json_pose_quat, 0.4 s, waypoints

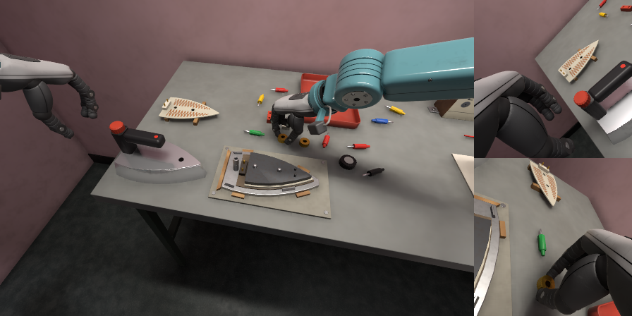R 585 -160 816, 0 0 -100, 83 55 0, 7, tips 15 32 124, 15 63 125, 7 44 63. L 546 244 937, 0 0 -100, -94 35 0, 38, tips 15 -20 125, 24 -73 126, 7 -74 126. Base. Camera 213 -8 1205, 63 -7 -77, -10 -99 0
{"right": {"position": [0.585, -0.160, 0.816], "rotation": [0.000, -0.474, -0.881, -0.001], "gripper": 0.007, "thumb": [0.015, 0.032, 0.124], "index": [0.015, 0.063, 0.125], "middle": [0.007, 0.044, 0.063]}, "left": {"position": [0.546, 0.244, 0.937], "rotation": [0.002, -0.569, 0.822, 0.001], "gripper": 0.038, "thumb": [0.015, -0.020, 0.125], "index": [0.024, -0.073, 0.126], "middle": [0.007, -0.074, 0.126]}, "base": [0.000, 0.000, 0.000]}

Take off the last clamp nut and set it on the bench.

{"right": {"gripper": 0.008, "thumb": [0.015, 0.031, 0.124], "index": [0.015, 0.064, 0.125]}, "left": {"middle": [0.008, -0.074, 0.126]}}
